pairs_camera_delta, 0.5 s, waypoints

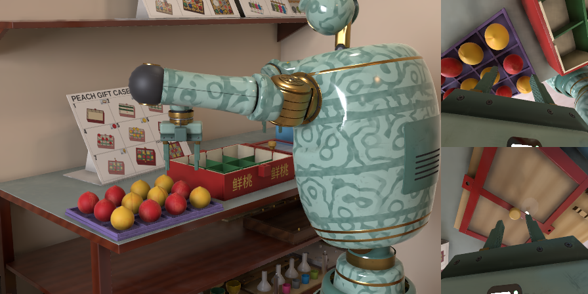R 189 -65 2182, 0 97 23, 100 1 -1, 46. L -105 50 1639, 0 97 24, 100 0 1, 68. Base. Camera 523, 0 -97 -22

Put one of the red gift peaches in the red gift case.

R: position x=+0 y=+0 z=+0 | L: position x=-4 y=+52 z=+9 rotation rx=-0.1 ry=+0.0 rz=-0.1 | base forward=+0 left=+0 turn_left=+0.0
